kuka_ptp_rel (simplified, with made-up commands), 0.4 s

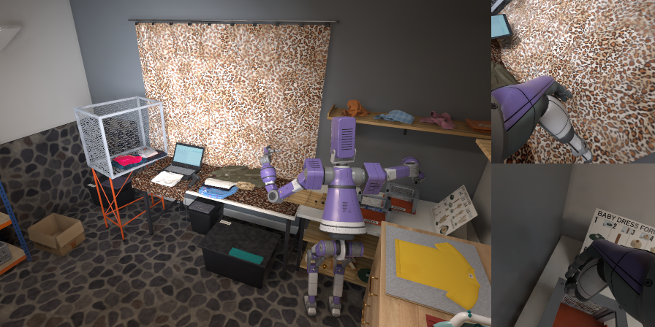R joints 134 76 -122 61 -119 72 -63, 454 -723 209, 27 -12 -95, -44 -90 -1, 10, tips 15 32 124, 24 56 125, 7 59 125, -10 43 56. L joints 41 41 32 106 73 -52 65, 559 411 423, 67 -74 -2, -74 -67 0, 96, tips 15 12 123, 21 -106 124, 4 -106 125, -13 -107 122. Torso joints 398. Base. Camera -1641 557 1340, 90 4 -43, 4 -100 1

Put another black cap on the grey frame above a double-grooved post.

R: PTP_REL {A1 -8.61, A2 -4.51, A3 0.02, A4 -10.93, A5 5.96, A6 -8.46, A7 -2.43}
R: GRIP(0.0)
L: PTP_REL {A1 -0.04, A2 0.00, A3 0.05, A4 0.06, A5 0.01, A6 -0.02, A7 0.02}
